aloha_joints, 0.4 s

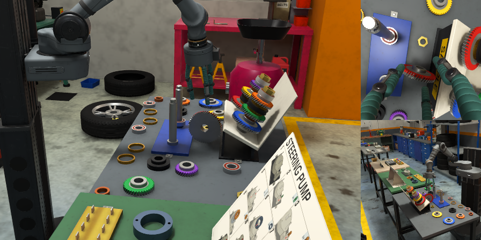R joints 67 -63 40 100 8 36 28, 563 -126 133, 18 14 -97, 80 56 22, 69. Torso joints 825. Base. Camera 216 -1430 583, 18 91 -38, 98 -19 2
[1.161, -1.100, 0.705, 1.748, 0.136, 0.624, 0.497, 0.54, 0.825, 0.000, 0.000, 0.000]

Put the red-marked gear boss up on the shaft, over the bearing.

[1.049, -1.100, 0.708, 1.711, -0.192, 0.706, 0.778, 0.54, 0.826, 0.000, 0.000, 0.000]
